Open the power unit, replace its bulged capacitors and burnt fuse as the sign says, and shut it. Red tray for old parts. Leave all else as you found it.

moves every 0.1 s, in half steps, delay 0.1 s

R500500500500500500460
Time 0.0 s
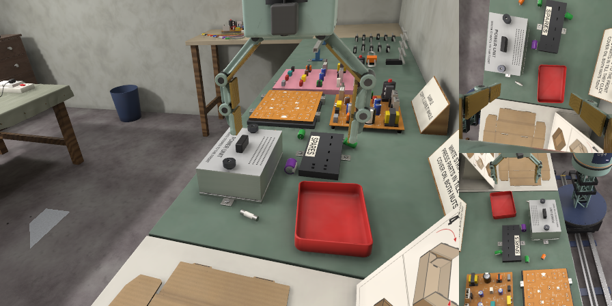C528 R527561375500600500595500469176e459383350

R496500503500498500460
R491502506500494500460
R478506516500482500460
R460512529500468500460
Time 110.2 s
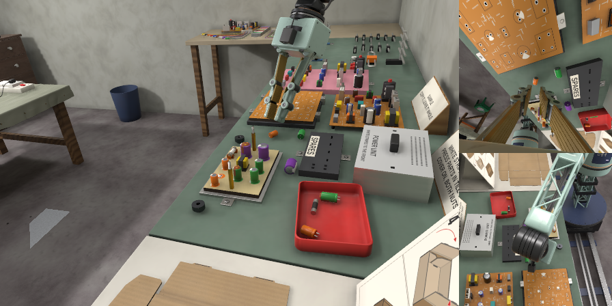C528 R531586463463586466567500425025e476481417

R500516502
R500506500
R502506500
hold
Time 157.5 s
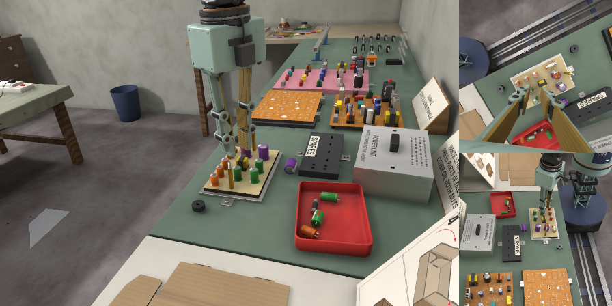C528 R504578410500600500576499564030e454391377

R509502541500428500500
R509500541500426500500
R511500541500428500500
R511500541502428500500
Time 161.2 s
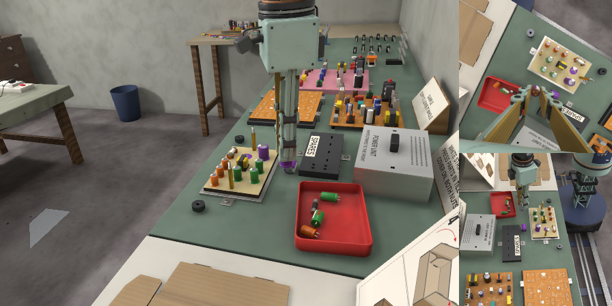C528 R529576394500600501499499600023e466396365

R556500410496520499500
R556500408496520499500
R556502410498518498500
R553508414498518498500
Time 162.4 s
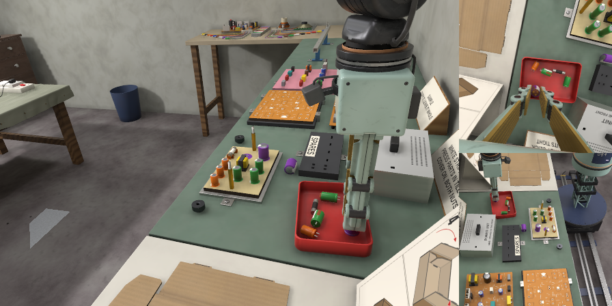C528 R550589359500600500525500597023e484408343

hold
hold
hold
R500500500500500500511
hold
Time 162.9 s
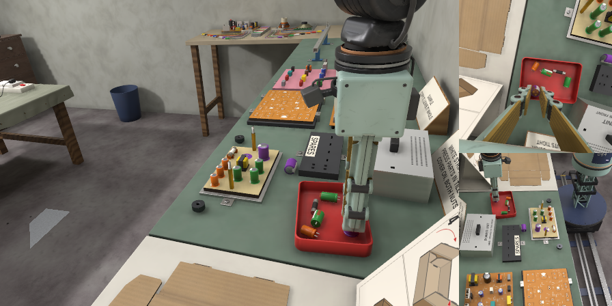C528 R550590359500600500525500597023e484409343

hold
hold
hold
hold
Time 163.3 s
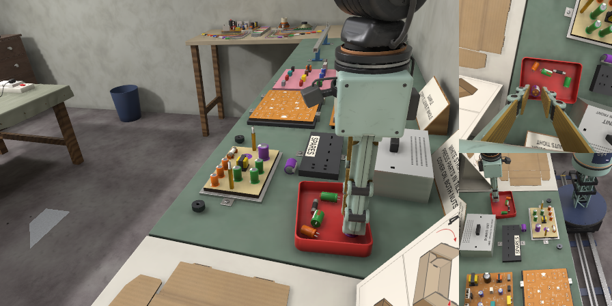C528 R550590359500600500525500597035e484409343

hold
hold
R500496500
R500490500
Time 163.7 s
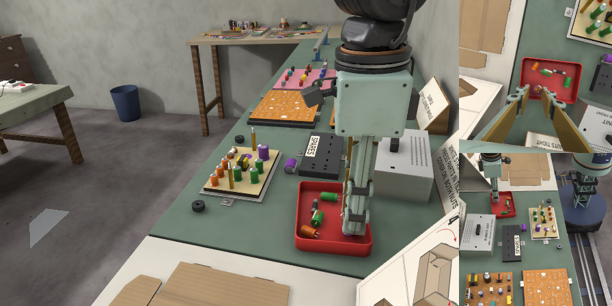C528 R550590359500600500525500597035e484409343

R500472502
R499454506
R493444519
R486448539500502500510
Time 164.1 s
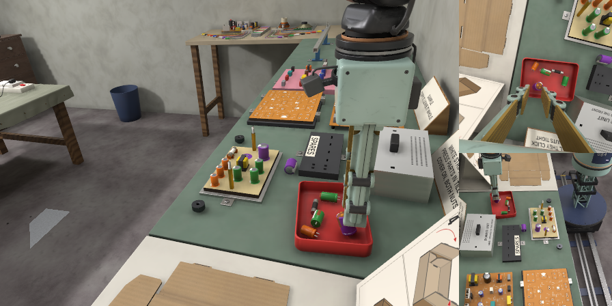C528 R550584360500600500525500597035e481405343

R476468563
R469484582500502502500
R465498595500502502500
R463500597500504502500
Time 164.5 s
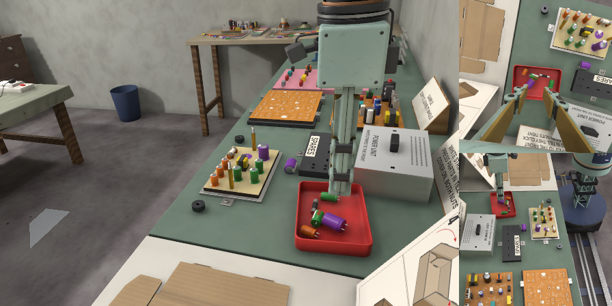C528 R546576372501600500526500597045e475400350

R463500597
R465500597502502500500
R465500597502502500500
R463502597502504500500
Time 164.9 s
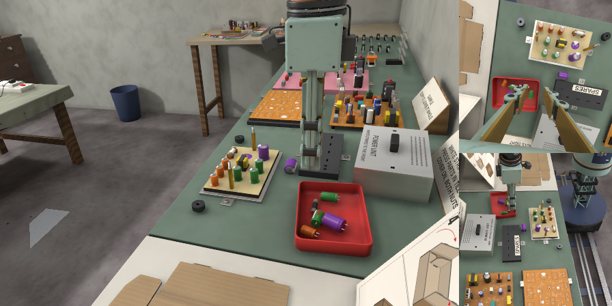C528 R538577392501600499528501596045e470400363

R465506593
R467512584502502502500
R476524563
R486536541
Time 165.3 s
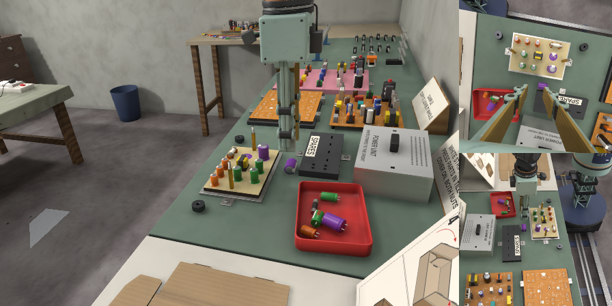C528 R531577411501600499530501595045e465402375

R493538519
R499532506
R500522500
R500512498502502500500
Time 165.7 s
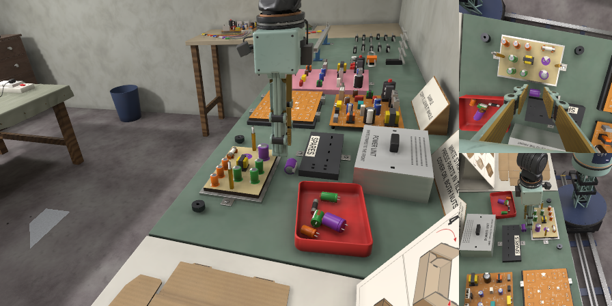C528 R529585417500600499530501595045e467407380

hold
R500504500
hold
hold
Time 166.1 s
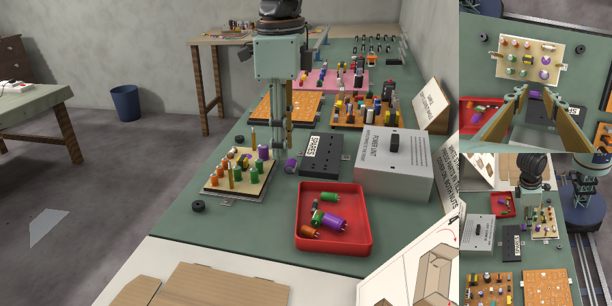C528 R529587417500600500531500595045e468408380

hold
R500502500500498500497
R500504500
R502512500500498500500
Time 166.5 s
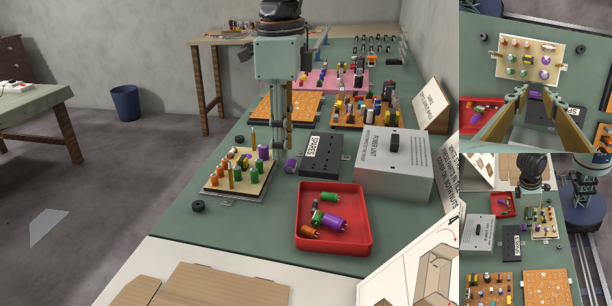C528 R529587417500600500530500595042e468408381

R502520500500498500500
R500526500
R500526500
R500520500
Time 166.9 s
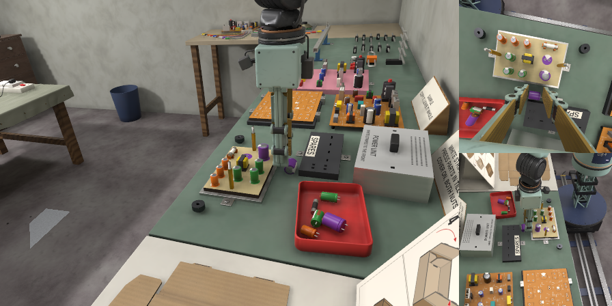C528 R529591417500600500529500596042e469411381

R500514500
hold
hold
R500500500500498500488
hold
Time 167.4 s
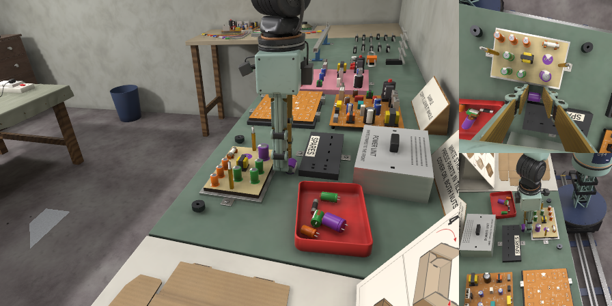C528 R529594417500600500529500596042e471413382

hold
hold
hold
hold
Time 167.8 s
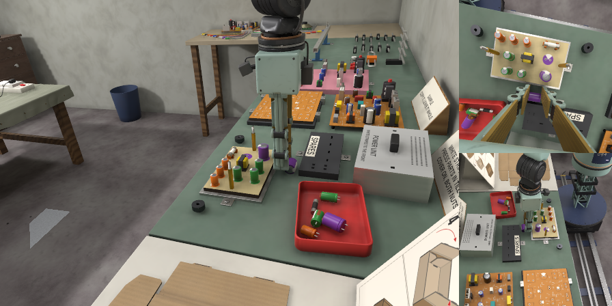C528 R529594417500600500528500596033e471413382

R500500500500500500494
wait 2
R500498500
R500492500
R502476500
R506460501500498500500
R519454507500488500500
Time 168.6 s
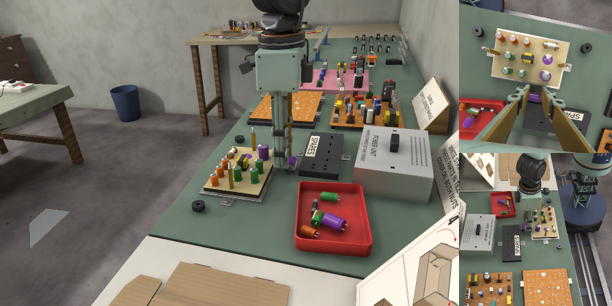C528 R529592417500600500528500596033e470411382

R539458514500478500500
R560478520500468502500
R571496523500462502500
R566514521500466500500
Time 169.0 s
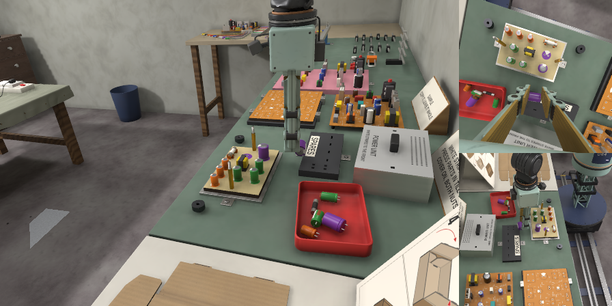C528 R536583420500600500514500599033e470410380

R552522518501474496500
R530526511503484493500
R511524504
R502516502502498498500
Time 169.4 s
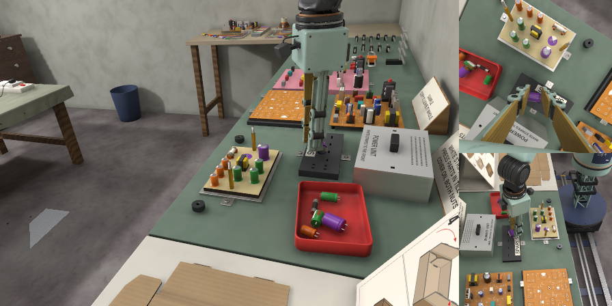C528 R547587423499600499494501600033e476419382

R500510500
hold
hold
hold
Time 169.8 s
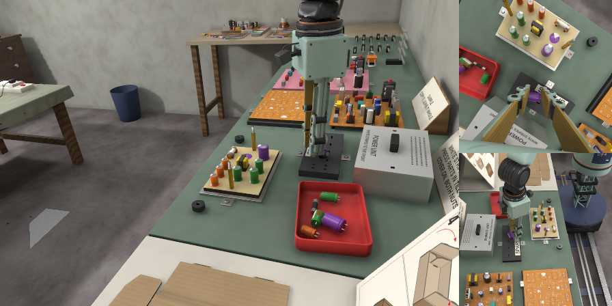C528 R548590423500600500494500600033e476421382

R498500500500500500510
R498500500500500500509
hold
hold
hold
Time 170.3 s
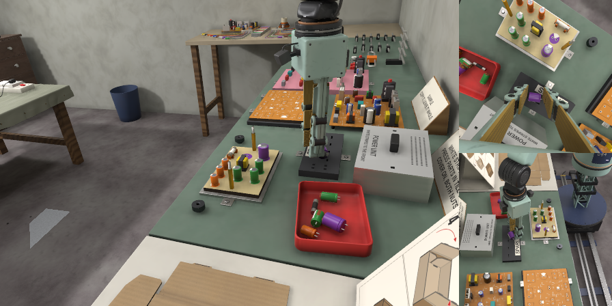C528 R547589423500600500494500600044e476420382

hold
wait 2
R502496500
R502488500500502500500
R502478500504512501500
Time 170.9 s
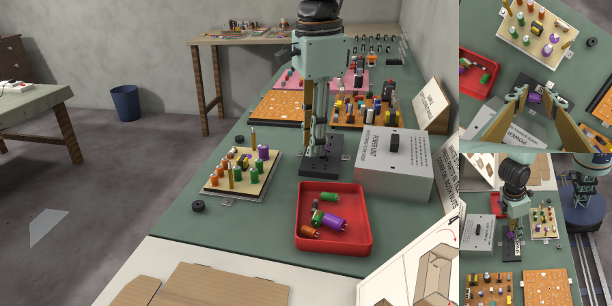C528 R548589423500600500494500600043e476420382

R502472500509524505490
R504476497516538510500
R506486497521552515500
R507496495523560518500
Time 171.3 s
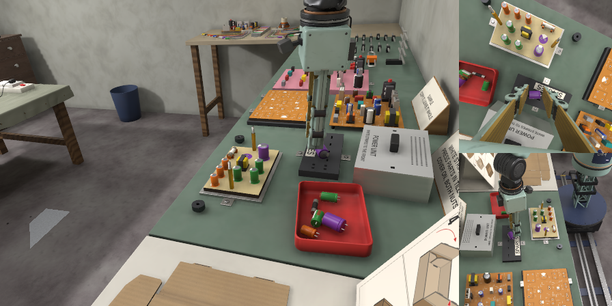C528 R548584423497600508515493599037e476417378

R510498496526564520500
R509500494526566522500
R509500494524566522500
R510502496524564524500
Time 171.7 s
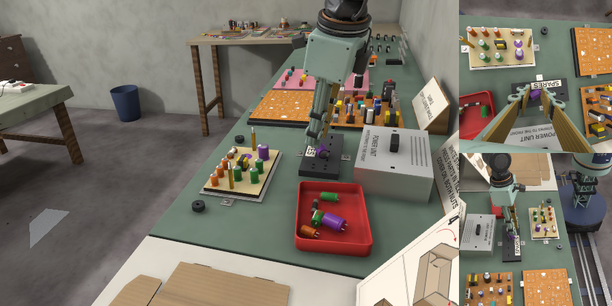C528 R550583422491596527559483579033e481417368

R510502496524564524500
R509502494525564526500
R507500495523562527500
R509508494520558525500
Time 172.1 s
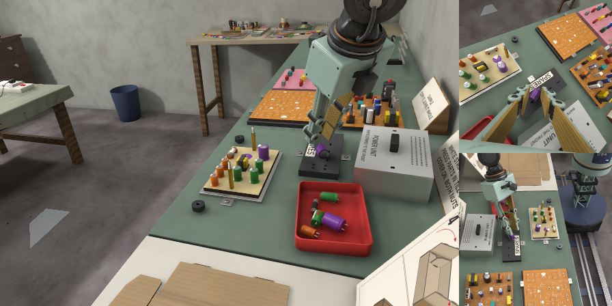C528 R551584422492589545590488541033e486419359

R508516497518550523500
R506530497513536516500
R504538497508522511500
R500536500
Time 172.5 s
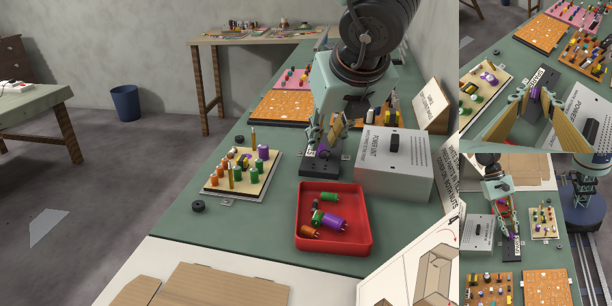C528 R553588421496583556600499509033e489422353

R500522500502502500481
R500506500
hold
hold
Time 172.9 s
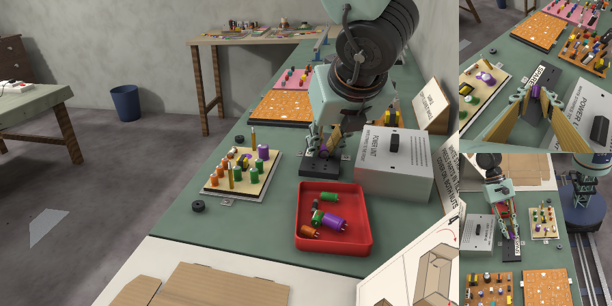C528 R553592421497582557600499507024e492425353

hold
R500502500
hold
hold
R500498500
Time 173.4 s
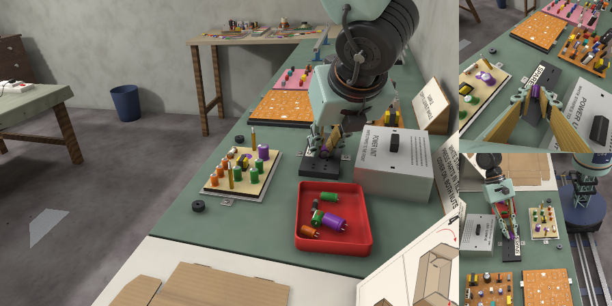C528 R553592421497582558600499507023e492425353

R500492500498502502500
R500480502501510506500
R503474506502518512500
R506476509504532524500
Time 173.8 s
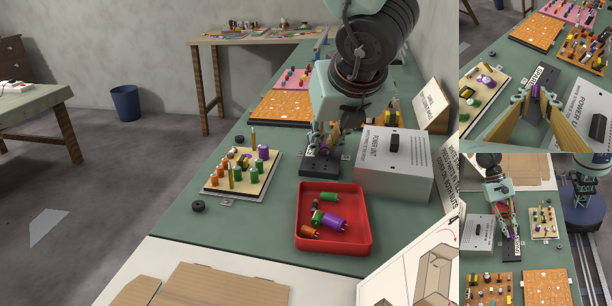C528 R553589421497582558600502502023e491424353

R506484513504546536500
R509492517507558541500
R509496517507562545500
R509500517508562547500
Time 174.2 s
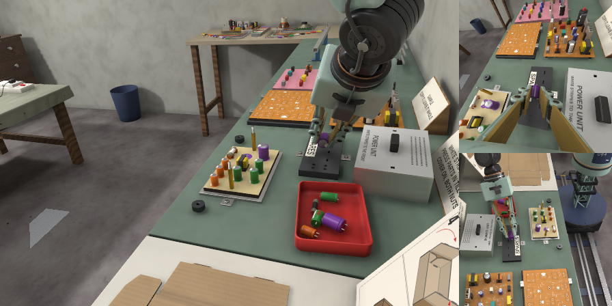C528 R554586424497579561591528468023e491423353

R509500517508562549500
R511500516508562549500
R511500516508562549500
R509498517508560549500
